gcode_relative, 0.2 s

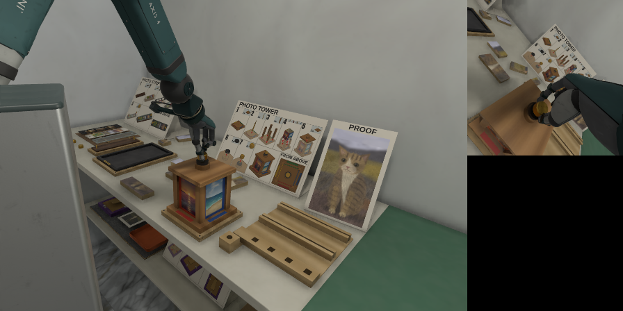R 311 -427 208, -2 -1 -100, 50 -86 0, 7, tips 3 30 124, 25 62 126, 6 44 74. Base. Camera -406 -129 535, 80 -45 -39, -47 -88 5

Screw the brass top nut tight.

G91 G1 X0.0 Y0.0 Z0.0 A0.0 B0.0 C0.0 S11.3
M100 (thumb) -9.1 -12.9 1.1
M100 (index) 4.6 12.9 3.0
